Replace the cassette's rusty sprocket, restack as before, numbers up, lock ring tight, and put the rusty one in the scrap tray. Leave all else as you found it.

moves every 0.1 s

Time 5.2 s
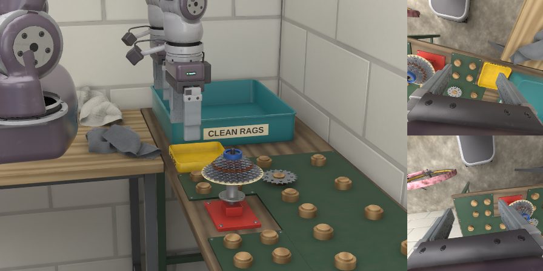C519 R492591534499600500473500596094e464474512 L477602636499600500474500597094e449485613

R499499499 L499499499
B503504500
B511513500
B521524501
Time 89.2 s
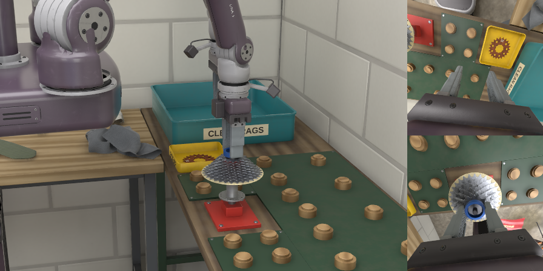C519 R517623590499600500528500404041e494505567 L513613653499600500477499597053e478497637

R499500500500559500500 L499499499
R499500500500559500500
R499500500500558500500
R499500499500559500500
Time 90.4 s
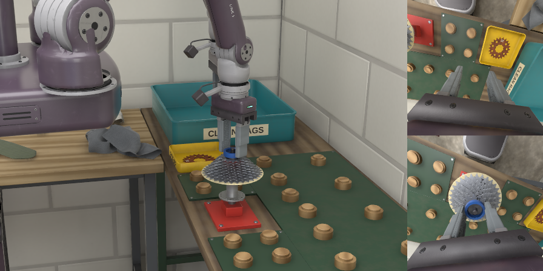C519 R517624590499600499440500580041e494505567 L513613653499600500477499597053e478497637

R498500500501558500500
R498500500501558500500
R498500500501559500500
R498500500501558500500
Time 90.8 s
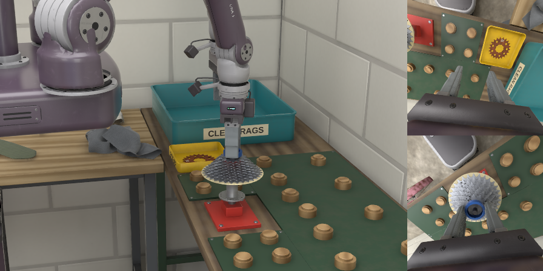C519 R517624590500600499525501597041e494505567 L513613653499600500477499597053e478497637

R499500500501557500500
R499500500501558500500
R499500500501558500500
R499500500501558500500
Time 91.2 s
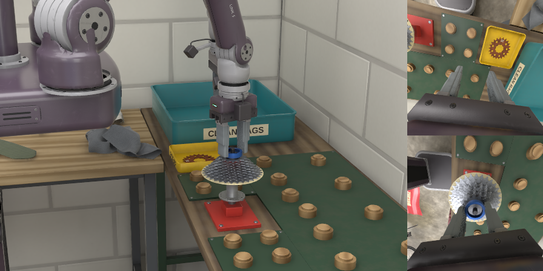C519 R517624590499600499591501542041e494505567 L513613653499600500477499597053e478497637

R499500500501559500500
R499500500501558500500
R499500500501550500511
R499499500501509500500
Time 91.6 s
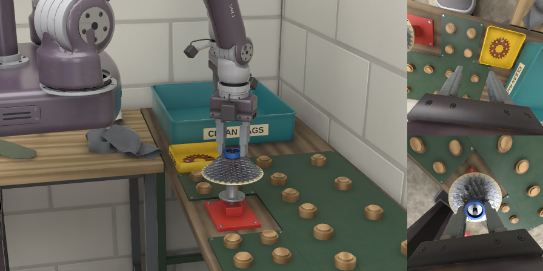C519 R517624590499600500592501460045e494505567 L513613653499600500477499597053e478497637

R499499500500465500500
R499499499500445500500
R499499499501441500500
R499499499501442500500
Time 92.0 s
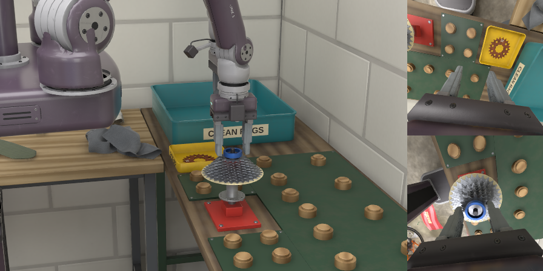C519 R517624591499600500596501528052e494505567 L513613653499600500477500597053e478497637

R499499499500442499500
R500499499500442499500
R500499499500442500500
R499499499500442500500
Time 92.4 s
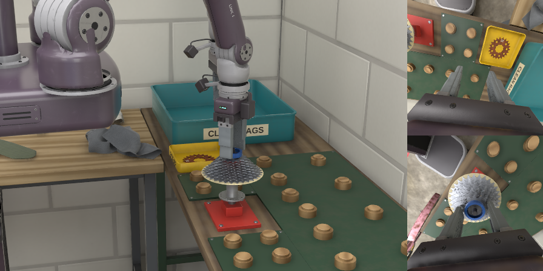C519 R517624591500600500549500587052e494505567 L513613653499600500477499597053e478497637

R499499499500442500500
R499499498500443500500
R499500498500441500500
R499500499500441500500
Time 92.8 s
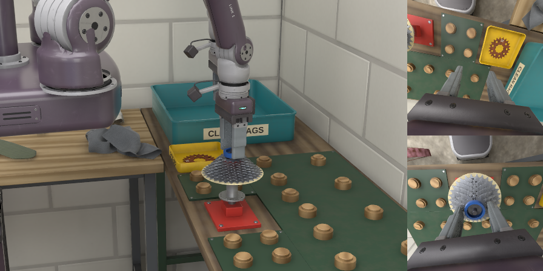C519 R517624590499600500453499588052e494505566 L513613653499600500477499597053e478497637

R499499499500441499500
R500499499500442499500
R499499499500442500500
R499499499500442500500
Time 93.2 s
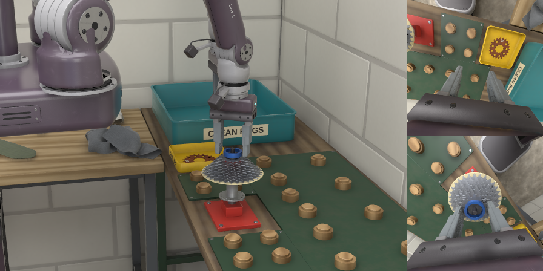C519 R517624591499600500402499519052e494505566 L513613653499600500477500597053e478497637

R500499499500442499500
R499499499500441499500
R499499499500441500500
R499500499500442500500
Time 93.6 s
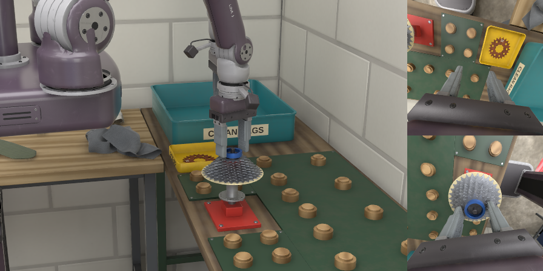C519 R517623591499600500424499435052e494505566 L513613653499600500477499597053e478497637

R500500499500443499500
R500499499500442499500
R499499499500442500500
R499499499500441500500
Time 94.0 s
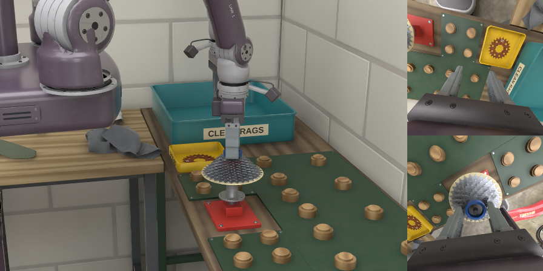C519 R517624591499600499503499400052e494505567 L513613653499600500477499597053e478497637

R499499499501446500500
R499499499501467500500
R499499498500489500500
hold
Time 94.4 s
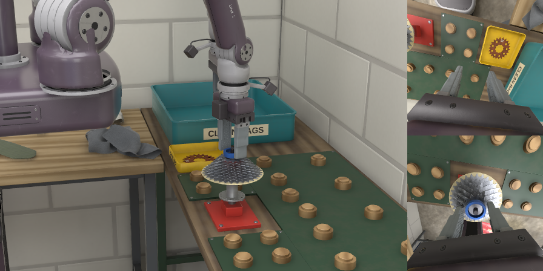C519 R517624590499600500552500415052e494505566 L513613653499600500477499597053e478497637

hold
R500499499500525500476
R500500499500550500500
R500500500500558500500
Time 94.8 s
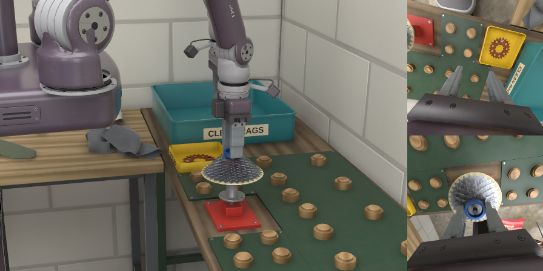C519 R517623590499600500517500402042e494505566 L513613653499600500477499597053e478497637

R500500500500558500500
R500500500500558500500
R500500499500558500500
R499500499500558500500
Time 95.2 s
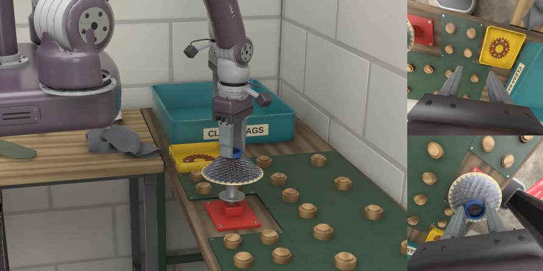C519 R517624590499600500435499424042e494505566 L513613653499600500477499597053e478497637

R499500499500559500500
R499500499500558500500
R499500499500558500500
R499500499500558500500
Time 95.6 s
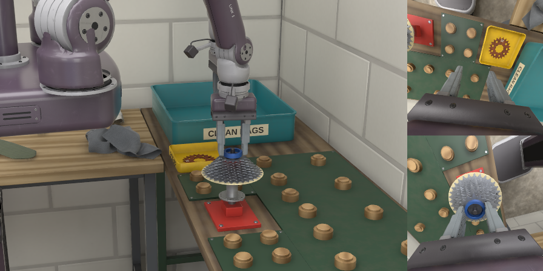C519 R517624591499600500400499492042e494505567 L513613653499600500477499597053e478497637

R499500499500559500500
R499500499501558500500
R499500499501558500500
R498500499500558501500
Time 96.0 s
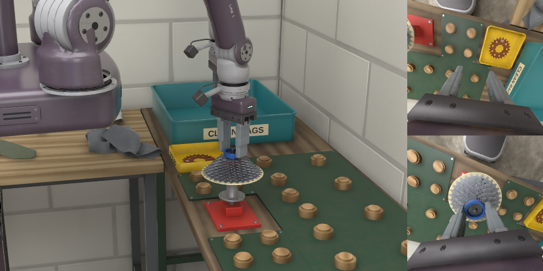C519 R517624590500600500440500580042e494505567 L513613653499600500477499597053e478497637

R498500499500558501500
R498500499501558501500
R498500499501558500500
R498500500501558500500
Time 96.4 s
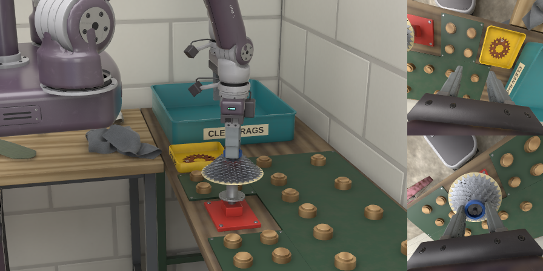C519 R517624590499600499514501599042e494505567 L513613653499600500477499597053e478497637

R498500500501558500500
R498500500501558500500
R498500500501558500500
R499500500501559500500
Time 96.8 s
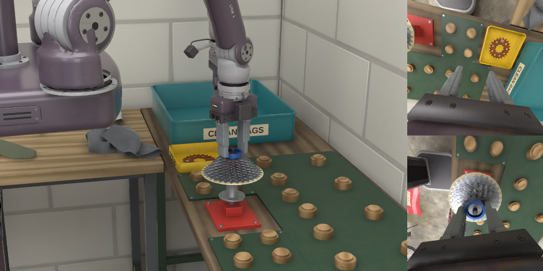C519 R517624590499600499591501542042e494505567 L513613653499600500477499597053e478497637

R499500500501559500500
R499500500501559500500
R499500500501550500510
R499500500500509500500
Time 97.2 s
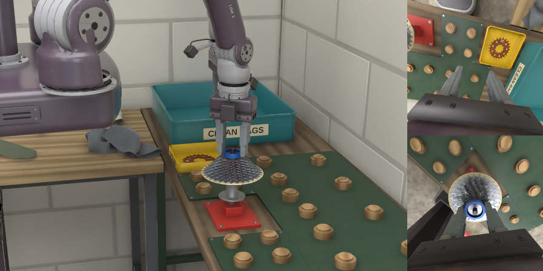C519 R517624590499600500594501467042e494505566 L513613653499600500477499597053e478497637

R499500500500465500500
R499499500500445500500
R499498499501442500500
R500498499501442500500
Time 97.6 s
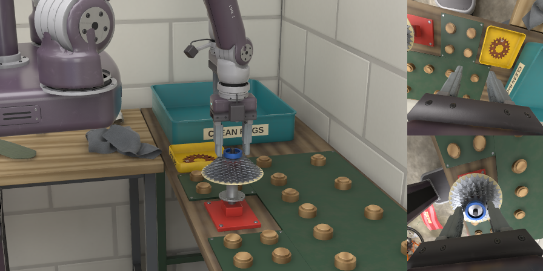C519 R517624591499600500596501528052e494505567 L513613653499600500477500597053e478497637

R500499499500442499500
R499500499500441499500
R499499499500442500500
R499499499500442500500
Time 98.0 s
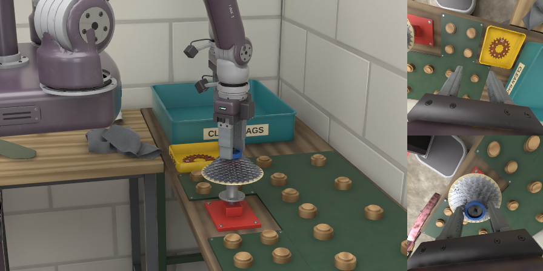C519 R517624591499600500539500592052e494505567 L513613653499600500477500597053e478497637

R500499499500442500500
R499500498500441500500
R499499499500441500500
R499499499500442500500
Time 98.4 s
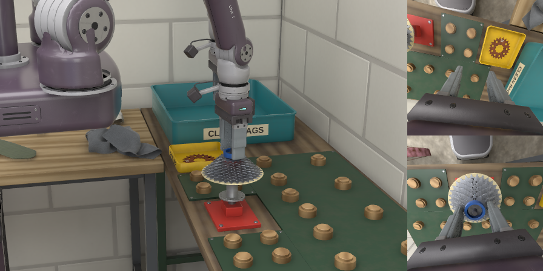C519 R517624590499600500453500588052e494505566 L513613653499600500477499597053e478497637

R500499499500442499500
R499500499500442499500
R499499499500442500500
R499499499500442500500
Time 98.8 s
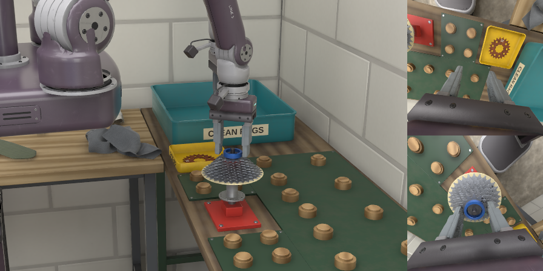C519 R517624591499600500402499519052e494505566 L513613653499600500477500597053e478497637

R500499499500441499500
R499499499500442499500
R499499499500442500500
R499499499500442500500
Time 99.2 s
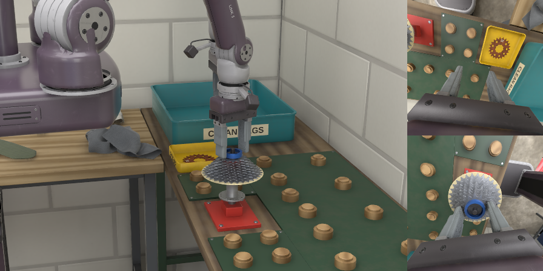C519 R517624591499600500424499435052e494505566 L513613653499600500477499597053e478497637

R500499499500442499500
R499499499500442499500
R499500498500442500500
R499500498500442500500
